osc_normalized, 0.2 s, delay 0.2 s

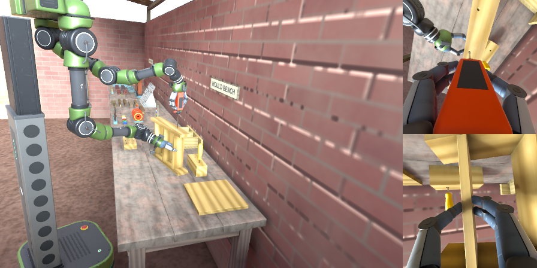R 575 -284 151, 86 -15 -50, 17 99 0, 12, tips 0 -18 144, 12 10 146, -12 11 146. L 590 -292 416, 1 0 -100, 100 -1 1, 35, tips 0 26 144, 12 -26 146, -12 -26 146. Base. Camera -316 -1448 745, 66 69 -31, 74 -67 8

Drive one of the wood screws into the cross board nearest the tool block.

[0.000, -0.004, 0.000, 0.005, 0.000, 0.015, 1.00, 0.000, 0.000, 0.000, 0.000, 0.000, 0.000, 0.000, 0.000, 0.000, -0.001, 0.001, -0.007, 0.000, 0.000, 0.000, 0.68, 0.000, 0.000, 0.000, 0.000, 0.000, 0.000, 0.000, 0.000, 0.000, 0.000, 0.000, 0.000]
